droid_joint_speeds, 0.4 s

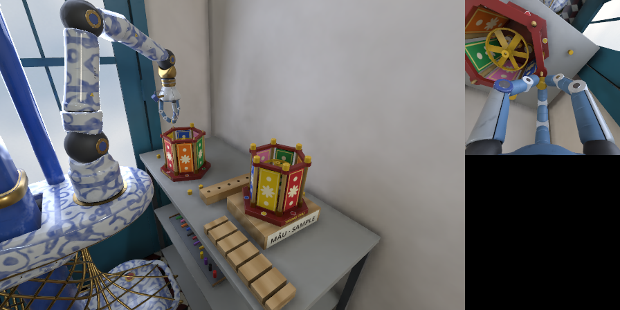R joints -43 10 -14 107 3 63 -62, 404 200 220, 0 1 -100, 0 100 1, 12, tips 0 -15 146, 11 6 146, -13 7 146. Torso joints 478. Base. Camera 55 -745 542, 52 72 -46, 81 -58 2

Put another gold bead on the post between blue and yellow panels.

[0.00, 0.00, 0.00, 0.01, -0.01, 0.00, -0.02, 1.00, 0.000, 0.000, 0.000, 0.000, 0.000, 0.000, 0.000, 0.000, 0.000, 0.000, 0.000, 0.000, 0.000]
